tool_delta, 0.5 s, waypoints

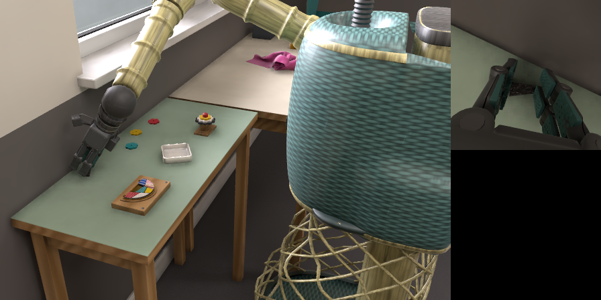R -385 647 1097, -53 84 10, 19 0 98, 37. Camera 680, 1 48 88, 100 -2 0

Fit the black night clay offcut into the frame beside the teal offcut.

R510500486500500500517
